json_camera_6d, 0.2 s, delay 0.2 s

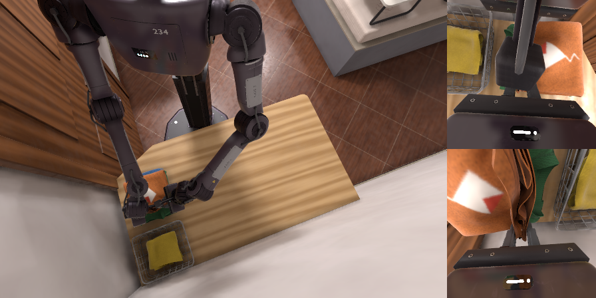R -375 276 1018, -34 33 88, 34 92 -21, 20. L -250 233 1032, -53 36 76, -33 -92 21, 20. Base. Camera 1159, 1 -26 -96
{"right": {"position": [-0.375, 0.276, 1.018], "rotation": [0.878, -0.221, 0.425, 0.335, 0.918, -0.214], "gripper": 0.020}, "left": {"position": [-0.250, 0.233, 1.032], "rotation": [-0.778, 0.140, -0.612, -0.329, -0.921, 0.209], "gripper": 0.020}, "base": [0.000, 0.000, 0.000]}

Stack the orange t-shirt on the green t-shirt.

{"right": {"position": [-0.376, 0.275, 1.017], "rotation": [0.877, -0.221, 0.426, 0.335, 0.918, -0.213], "gripper": 0.060}, "left": {"position": [-0.251, 0.233, 1.031], "rotation": [-0.782, 0.139, -0.607, -0.329, -0.920, 0.214], "gripper": 0.060}, "base": [0.000, 0.000, 0.000]}
